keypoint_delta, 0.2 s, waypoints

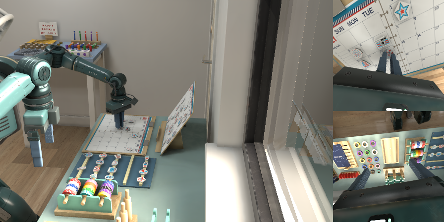R -303 499 870, 0 100 0, -5 0 100, 110. L -201 782 1597, 0 100 0, -67 0 -74, 12. Base. Camera 795, 1 41 91, 100 -2 0

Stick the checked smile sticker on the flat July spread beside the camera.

L500502500500500500500500500 B500500500
